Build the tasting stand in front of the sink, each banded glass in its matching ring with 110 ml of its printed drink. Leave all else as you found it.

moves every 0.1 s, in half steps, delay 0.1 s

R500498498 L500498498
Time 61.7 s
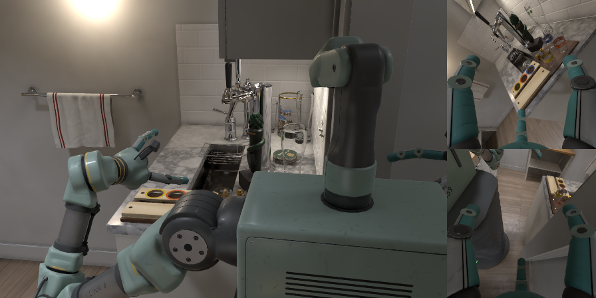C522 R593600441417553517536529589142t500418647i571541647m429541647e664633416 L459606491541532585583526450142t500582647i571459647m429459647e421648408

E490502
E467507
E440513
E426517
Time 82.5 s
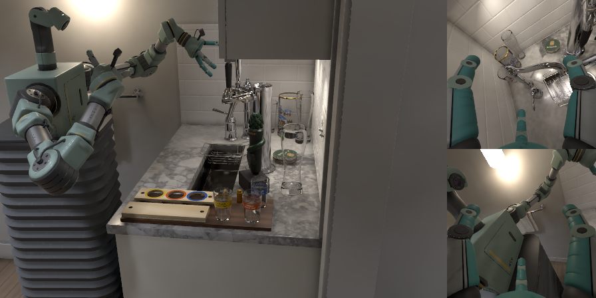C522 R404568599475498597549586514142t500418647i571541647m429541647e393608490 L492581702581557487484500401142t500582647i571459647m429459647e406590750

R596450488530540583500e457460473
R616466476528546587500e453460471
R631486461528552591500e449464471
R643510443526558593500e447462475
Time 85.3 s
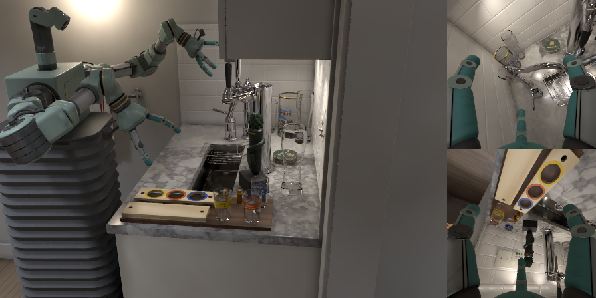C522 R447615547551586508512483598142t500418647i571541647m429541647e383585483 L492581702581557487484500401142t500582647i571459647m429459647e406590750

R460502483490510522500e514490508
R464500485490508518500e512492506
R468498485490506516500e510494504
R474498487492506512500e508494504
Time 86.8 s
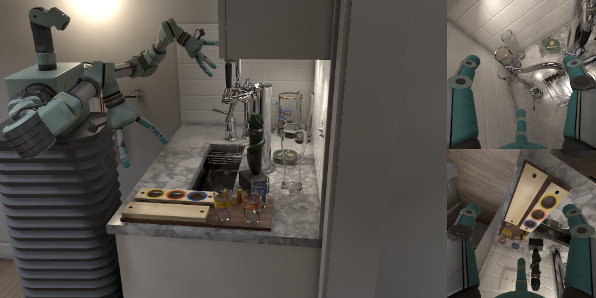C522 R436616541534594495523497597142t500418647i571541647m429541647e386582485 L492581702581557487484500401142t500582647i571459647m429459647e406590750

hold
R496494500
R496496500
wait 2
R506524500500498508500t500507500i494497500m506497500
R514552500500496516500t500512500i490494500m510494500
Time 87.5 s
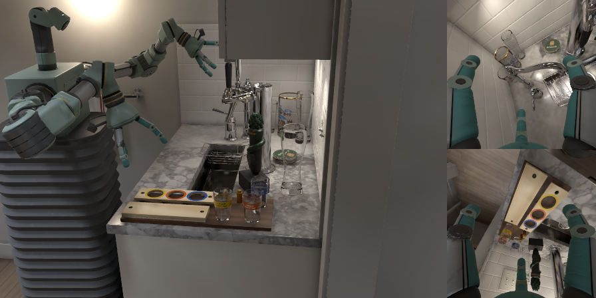C522 R436616541534594495523497597142t500419647i570541647m430541647e386581485 L492581702581557487484500401142t500582647i571459647m429459647e406590750

R524586498503494526500t500511500i490494500m510494500
R530606497503492532500t500509499i491495499m509495499
R534618497503490536500t500506500i497498500m503498500
R534618497503490536500t500505500i496498500m504498500
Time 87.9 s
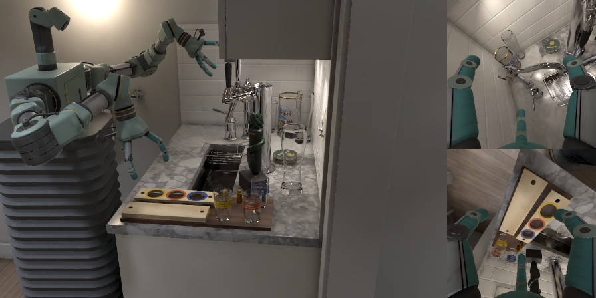C522 R440629541520598497520499598117t500433647i557533647m443533647e389587486 L492581702581557487484500401142t500582647i571459647m429459647e406590750

R530608497503492532500t500497501i495497501m505497501
R524590498503494526500t500507501i481489500m519489500
R514560498502496516500t500502500i499499500m501499500
Rt500504500i498499500m502499500
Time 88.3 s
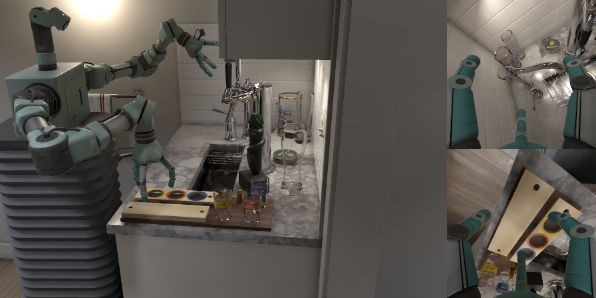C522 R444646541502600499516500599097t500438648i546527647m454527647e395595489 L492581702581557487484500401142t500582647i571459647m429459647e406590750

R500510498500498502500t500499499i508505499m492505499
R498500500i505503499m495503499
hold
hold
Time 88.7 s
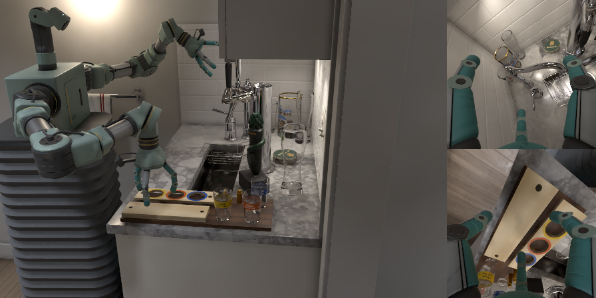C522 R445649541500600500514500599107t500438647i553531647m447531647e396597490 L492581702581557487484500401142t500582647i571459647m429459647e406590750

R500518500
R500538502
R500554502
R500554504502500500500
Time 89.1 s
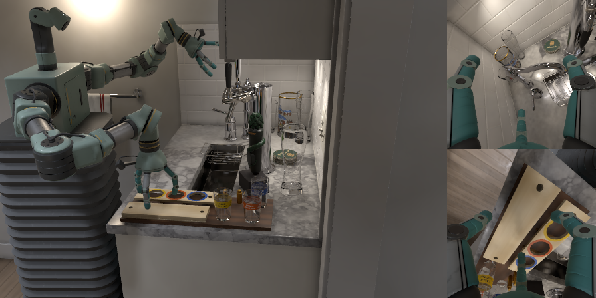C522 R445653541500600500514500599109t500438647i554531647m446531647e396599490 L492581702581557487484500401142t500582647i571459647m429459647e406590750

R500546508
R500536514
R500528514
R498522510
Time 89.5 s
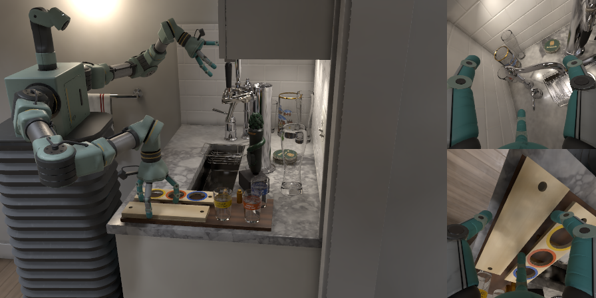C522 R445660542500600500514500599109t500438647i554531647m446531647e396603491 L492581702581557487484500401142t500582647i571459647m429459647e406590750

hold
hold
hold
R498498500
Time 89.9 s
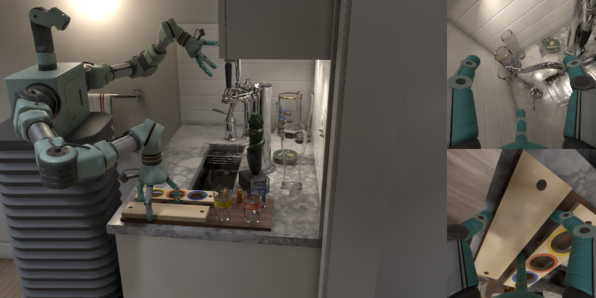C522 R445663543500600500514500599109t500438647i554531647m446531647e397605492 L492581702581557487484500401142t500582647i571459647m429459647e406590750

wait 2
Rt500508500i496497500m505498500
hold
Ri495497500m505497500
Rt500497500i495498500m504497500
Ri495497500m500499500
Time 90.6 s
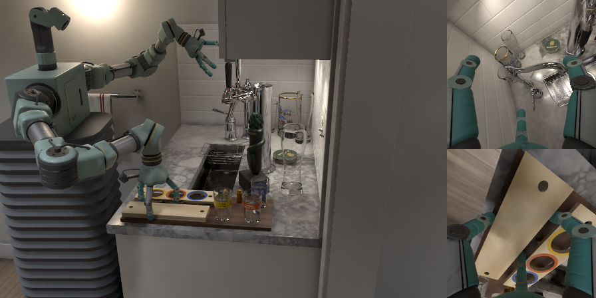C522 R445663543500600500514500599099t500443647i551529646m450529646e397605492 L492581702581557487484500401142t500582647i571459647m429459647e406590750

Ri496497500
Ri496497500
Ri496497500
Ri496497500
Rt500503500i499499500m502499500
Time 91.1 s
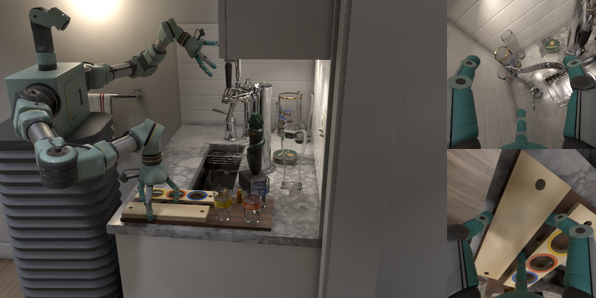C522 R445663543500600500514500599097t500440647i545526646m451528646e397605492 L492581702581557487484500401142t500582647i571459647m429459647e406590750

Rt500509500i493496500m509495500
Rt500515499i486492498m516491499
Rt500517499i482489497m517490498
Ri487489497m512490498
R498488500t500521498i489486497m509488498
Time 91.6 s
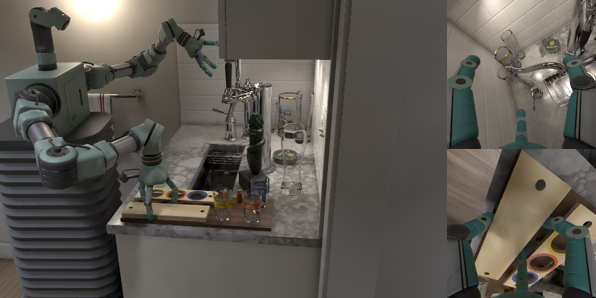C522 R445663543500600500514500599085t500442646i537525646m459526646e397605492 L492581702581557487484500401142t500582647i571459647m429459647e406590750

R498474500t500520499i492485498m506488499
R498454500i493485498
R498438500i494484497m505487498
R498438500
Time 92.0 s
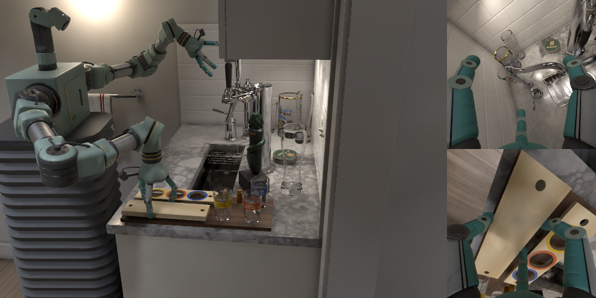C522 R445660543500600500514500599079t500442646i533524646m463525646e397604491 L492581702581557487484500401142t500582647i571459647m429459647e406590750

Ri495484497m504487498
hold
Ri496484497m503488498
R498494500
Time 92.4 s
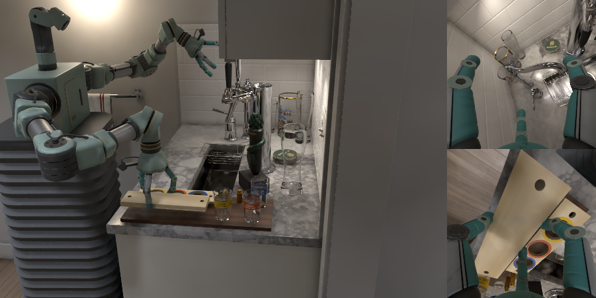C522 R445653543500600500514500599079t500442647i533523646m463524646e398600491 L492581702581557487484500401142t500582647i571459647m429459647e406590750

Ri497483498m502488499
R496494504498502500500
R492490520498510500500i497484498m501487499e516506512
R489486542498520498500e530500521
R487484566500530498500e543494529
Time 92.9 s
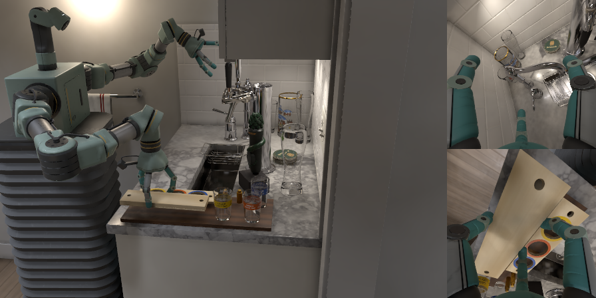C522 R445652544500600500517500599080t500441647i534523646m463524646e398599492 L492581702581557487484500401142t500582647i571459647m429459647e406590750

R490484582500538498500
R494486594500542500500m500487498
R498490602500546500500
R502496608500548500500
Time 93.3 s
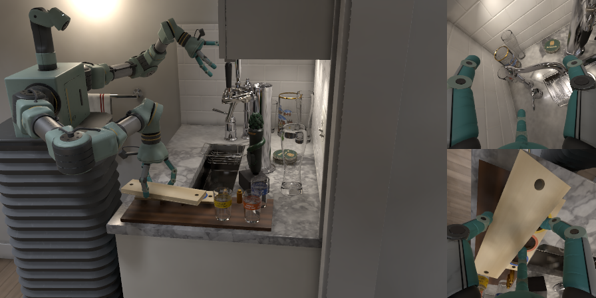C522 R444651557500600500536500593080t500441647i534523646m463524646e405598496 L492581702581557487484500401142t500582647i571459647m429459647e406590750

R506498610500550498500
R508502610500550498500
R512502610500550498500e574494590
R512506608500550498500e568494591
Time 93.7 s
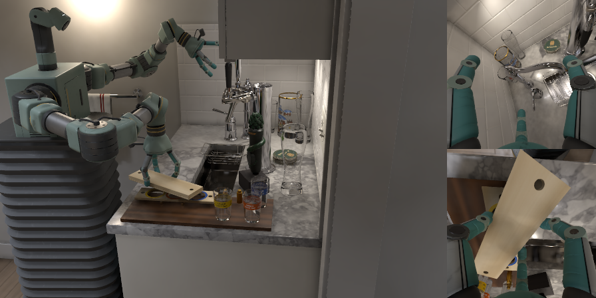C522 R445651575500600499560500580080t500441647i534523646m463523646e418595508 L492581702581557487484500401142t500582647i571459647m429459647e406590750

R514504610500550498500e566492599
R514506610500550500500e560490599
R514506610500550500500
R514506610500550498500
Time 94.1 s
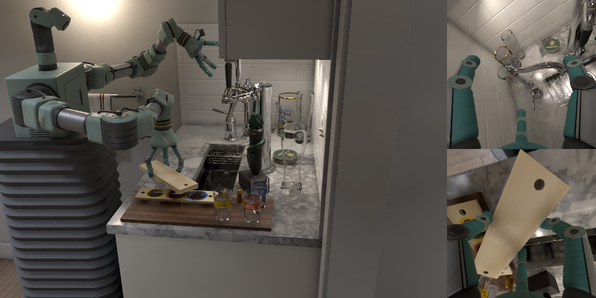C522 R448653592500600499580501560080t500441647i534523646m463523646e428593523 L492581703581557487484500401142t500582647i571459647m429459647e406590750

R514506610500550498500
R514508608500550498500
R514506608500550498500e532496611
R516504608500550498500
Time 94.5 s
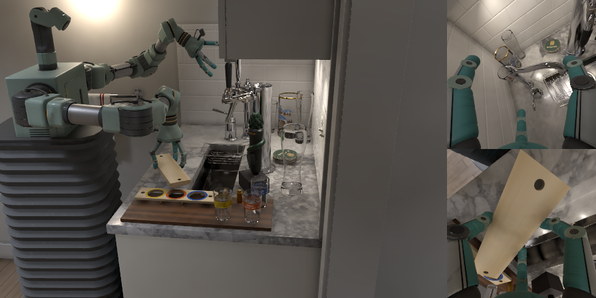C522 R451654610500600498593500536080t500441647i534523646m463523646e436590540 L492581703581557487484500401142t500582647i571459647m429459647e406590750

R514506608500550498500
R514506606500550498500
R512508602500548498500
R512512594500544498500
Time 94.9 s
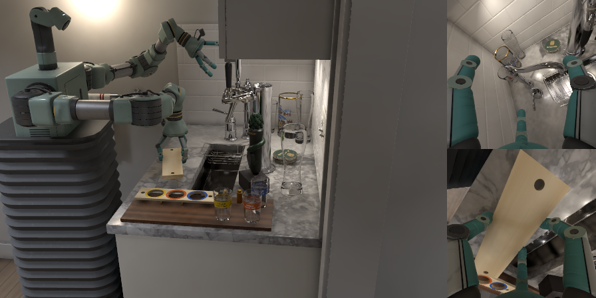C522 R453655625500600498599500512080t500441647i534523646m463523646e440589558 L492581703581557487484500401142t500582647i571459647m429459647e406590750

R510520582500538500500
R509530562502528500500
R505542544502520500500
R502542522
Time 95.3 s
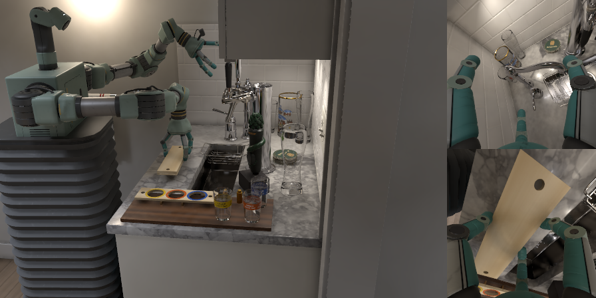C522 R455659640500600498599500490080t500441647i534523646m463523646e440589573 L492581703581557487484500401142t500582647i571459647m429459647e406590750

R498536510
R498522500500502498500
hold
hold
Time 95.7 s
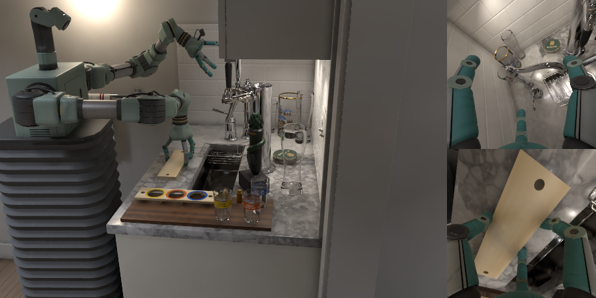C522 R456666643500600498599500485080t500441647i534523646m463523646e440594576 L492581703581557487484500401142t500582647i571459647m429459647e406590750

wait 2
Rt500516499i494493498m502495499
Rt500505500i499496500m500497500
R498498498t500499500i501500500m499500500
Rt500498500i503500500m498500500
Rt500497500i504501500m497501500
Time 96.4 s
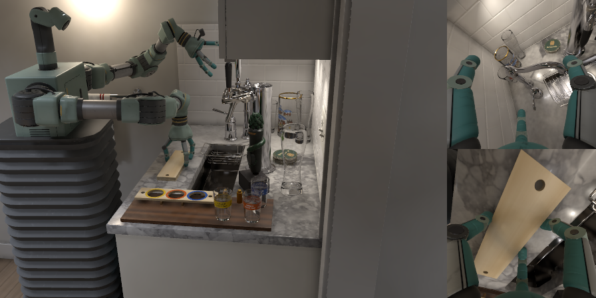C522 R456666643500600498599499485082t500440646i533524646m462524646e440594576 L492581703581557487484500401142t500582647i571459647m429459647e406590750

Rt500497500i505501500m496502500
Rt500488500i520509500m484508500
Rt500490500i520509500m483508500
Rt500497500i515506500
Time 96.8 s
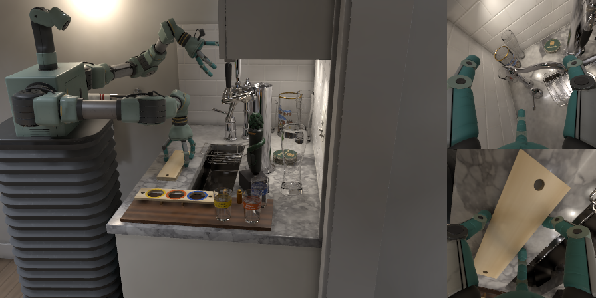C522 R456666643500600498599499485096t500433647i541527647m456527647e440594576 L492581703581557487484500401142t500582647i571459647m429459647e406590750

Rt500505500
Rt500506500
Rt500504500
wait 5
R498496498
R498492498e500506504
R498474498e500494502
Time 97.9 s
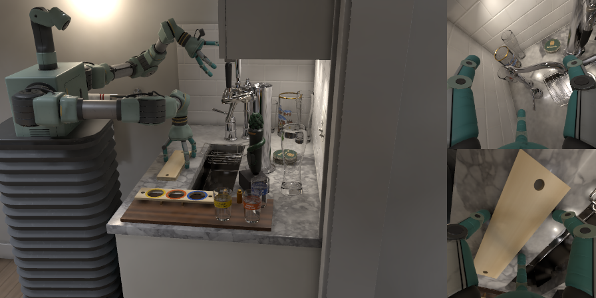C522 R456666643500600498599499485115t500434647i556533647m443533646e440594576 L492581703581557487484500401142t500582647i571459647m429459647e406590750

R496454498
R498432498
R496424498
R498442498
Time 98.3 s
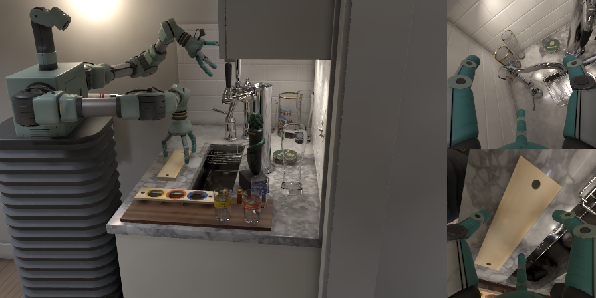C522 R456659643501600498599499485115t500434647i556533647m443533646e440591576 L492581703581557487484500401142t500582647i571459647m429459647e406590750

R498464498
hold
R498494498
hold
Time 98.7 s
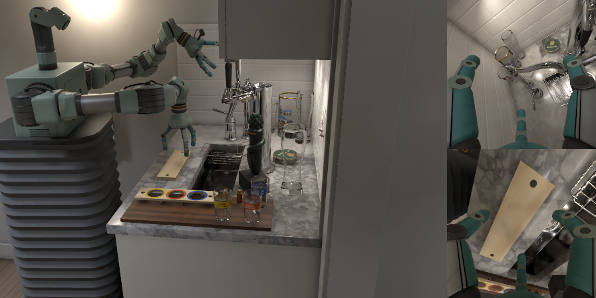C522 R456653643500600498599499485115t500434647i556533647m443533646e440586576 L492581703581557487484500401142t500582647i571459647m429459647e406590750

hold
hold
hold
R496498496
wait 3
R499492468t500504500i496498500m504497500
R503486440500500498500t500512500i490494500m511493500
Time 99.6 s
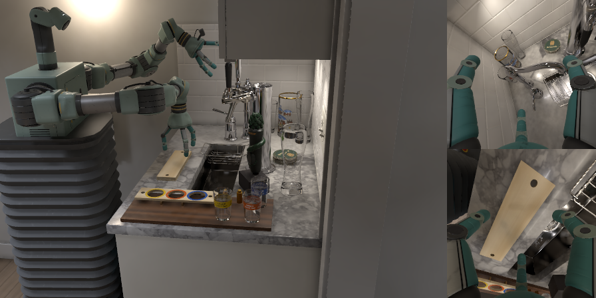C522 R456653643500600498599499485115t500434647i556533647m443533646e440586575 L492581703581557487484500401142t500582647i571459647m429459647e406590750

R508480404500500494500i490494500m511493500
R510476386t500508500i490494500m511494500e496488392
R515476372500500492500t500504500i490494500m511494500e492494386
R519476370500500492500t500504500i490494500m511494500
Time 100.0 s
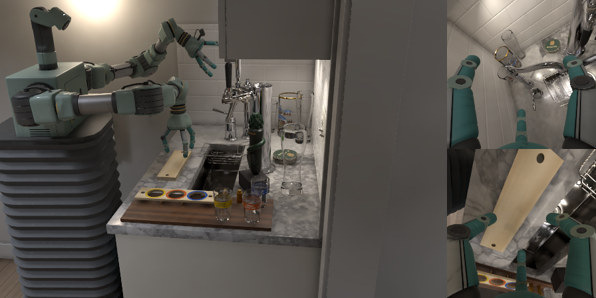C522 R457651631503600498599497485090t500446647i546527647m455526646e440583564 L492581703581557487484500401142t500582647i571459647m429459647e406590750

R527478369500500492500t500506500i490494500m510494500
R533480369498500492500t500508500i490494500m510494500
R541482371498498492500t500512500i490494500m510494500
R547482373498498492500t500512500i490494500m510494500
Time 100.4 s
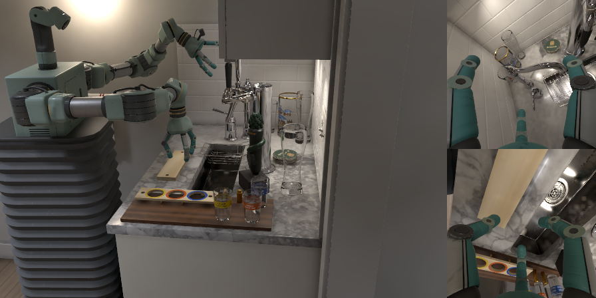C522 R461648611507600498599493485067t500453647i534520647m467519646e437582544 L492581703581557487484500401142t500582647i571459647m429459647e406590750

R555486377500500492500t500512500i496497500m504498500e466520411
R562488379500500492500t500512500i496497500m503498500
R570492383500500492500t500503499i495497499m505497499
R576494386498500492500t500502500i498499500m502499500
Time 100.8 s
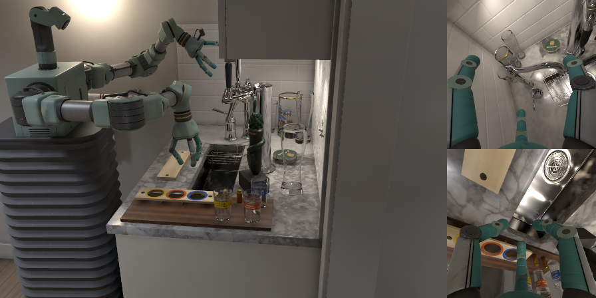C522 R470646591511599498598489485044t500468647i526515647m475514646e432584529 L492581703581557487484500401142t500582647i571459647m429459647e406590750

R582496390498500492500t500503499i497498499m503499499
R584496394498500492500t500509498i492495497m507496497
R586498398500500492500t500500501i499500500m500500501
R584498404500500492500t500503500i495498499m504497499
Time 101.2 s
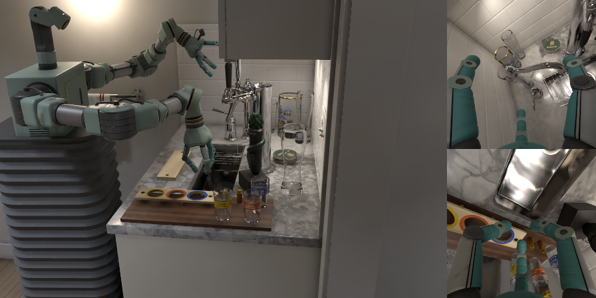C522 R483645573515599497598485486033t500474645i521511645m480512645e428587522 L492581703581557487484500401142t500582647i571459647m429459647e406590750

R576500414500500492500t500498501i505503502m495502502
R563500427500500492500m496502501
R541500451
hold
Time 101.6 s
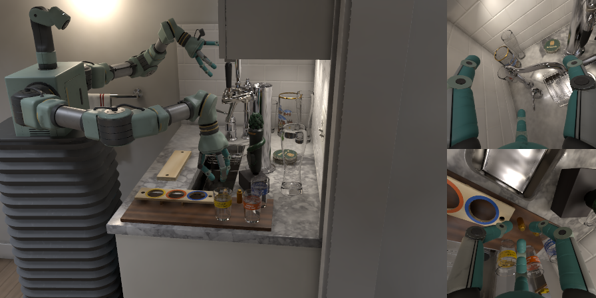C522 R496646559519598498597481486035t500474646i521512646m478512646e427590520 L492581703581557487484500401142t500582647i571459647m429459647e406590750

hold
hold
hold
hold
hold
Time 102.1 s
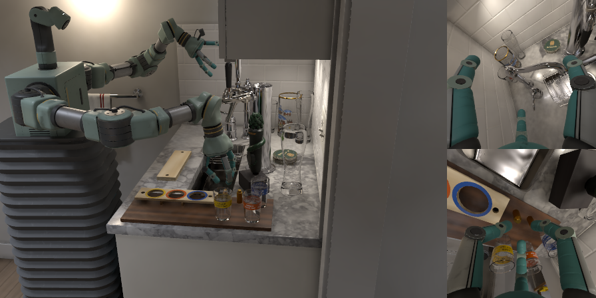C522 R499646556520598497597480486038t500473646i523513647m477513646e427590520 L492581703581557487484500401142t500582647i571459647m429459647e406590750

hold
R498496500
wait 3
R496526500
R494554500498500498500
R494572500
R496568500
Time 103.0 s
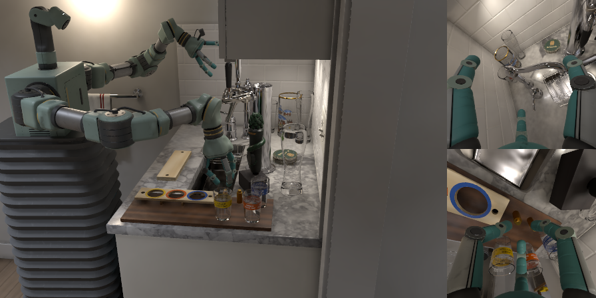C522 R499649556520598497597480486038t500473646i523513647m477513646e427592521 L492581703581557487484500401142t500582647i571459647m429459647e406590750

R496546498
hold
hold
hold
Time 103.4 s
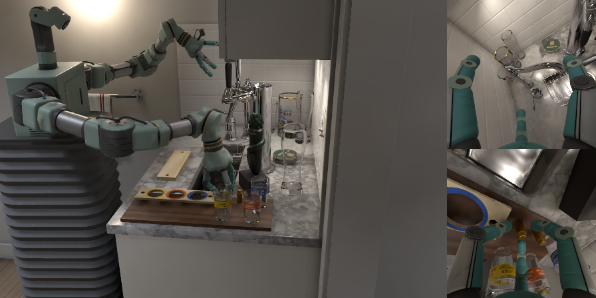C522 R499658556521598496597479486038t500473646i523513647m477513646e427597521 L492581702581557487484500401142t500582647i571459647m429459647e406590750

hold
R498498500t500504500i495497500m504498500
hold
Rt500505500i495497500m504498500
